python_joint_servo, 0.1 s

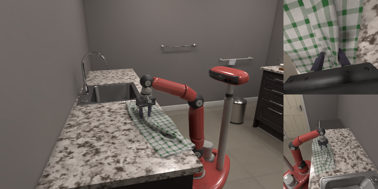R joints 56 -2 12 73 -5 107 -104, 298 -250 928, -4 -10 -99, 86 -51 2, 44. Torso joints 183. Camera 1134 317 1415, -77 -54 -33, -57 82 -3
arm.servo_j([0.978, -0.042, 0.217, 1.270, -0.096, 1.871, -1.823])
arm.gripper.move(0.044)
torso.move(0.183)

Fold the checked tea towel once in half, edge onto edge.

arm.servo_j([0.984, -0.084, 0.204, 1.314, -0.087, 1.868, -1.832])
